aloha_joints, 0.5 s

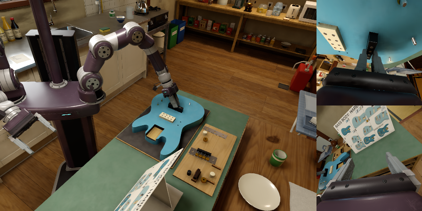R joints -18 -7 36 129 -50 -45 -136, 377 43 1090, 48 72 -49, 64 -68 -37, 94. L joints 108 26 35 90 68 29 -119, 13 648 942, 34 40 -85, -77 64 0, 18. Torso joints 737. Base. Camera 950 356 1684, -77 15 -61, 15 99 6
[1.891, 0.448, 0.608, 1.569, 1.187, 0.503, -2.079, 0.19, -0.317, -0.116, 0.637, 2.250, -0.864, -0.787, -2.378, 1.00, 0.737, 0.000, 0.000, 0.000]

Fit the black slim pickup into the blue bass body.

[1.889, 0.463, 0.639, 1.544, 1.225, 0.494, -2.119, 0.00, -0.317, -0.116, 0.637, 2.249, -0.864, -0.787, -2.378, 1.00, 0.738, 0.000, 0.000, 0.000]
